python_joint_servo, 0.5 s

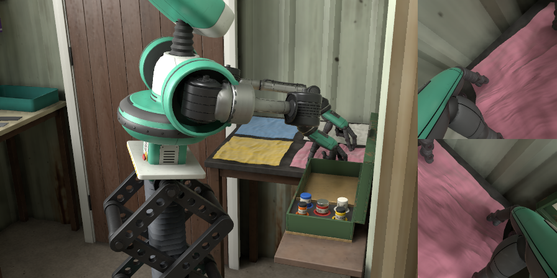R joints 87 0 -105 72 -133 83 -70, 549 59 795, 0 0 -100, 88 -48 0, 96, tips 15 -12 123, 24 106 124, 6 106 125, -10 40 66, -21 39 59. L joints 73 34 -73 53 91 -47 -32, 672 209 797, 0 0 -100, -75 66 0, 96, tips 15 12 123, 24 -102 125, 7 -106 126, -10 -40 66, -22 -39 60. Torso joints 236. Base. Camera -241 -1381 1487, 24 91 -34, 96 -26 -3
right.servo_j([1.513, 0.009, -1.830, 1.253, -2.313, 1.455, -1.215])
right.gripper.move(0.096)
right.move_thumb(0.015, -0.012, 0.123)
right.move_index(0.024, 0.106, 0.124)
right.move_middle(0.006, 0.106, 0.125)
right.move_ring(-0.010, 0.040, 0.066)
right.move_little(-0.021, 0.039, 0.059)
left.servo_j([1.278, 0.589, -1.270, 0.927, 1.585, -0.824, -0.564])
left.gripper.move(0.096)
left.move_thumb(0.015, 0.012, 0.123)
left.move_index(0.024, -0.102, 0.125)
left.move_middle(0.007, -0.106, 0.126)
left.move_ring(-0.010, -0.040, 0.066)
left.move_little(-0.022, -0.039, 0.060)
torso.move(0.236)
base.move(0.000, 0.000, 0.000)

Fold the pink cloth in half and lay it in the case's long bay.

right.servo_j([1.507, 0.009, -1.832, 1.248, -2.313, 1.447, -1.215])
right.move_thumb(0.015, -0.013, 0.123)
right.move_middle(0.007, 0.107, 0.125)
right.move_little(-0.021, 0.040, 0.059)
left.servo_j([1.272, 0.581, -1.267, 0.911, 1.587, -0.819, -0.576])
left.move_index(0.024, -0.106, 0.124)
left.move_middle(0.007, -0.106, 0.125)
left.move_ring(-0.010, -0.040, 0.065)
left.move_little(-0.021, -0.039, 0.059)
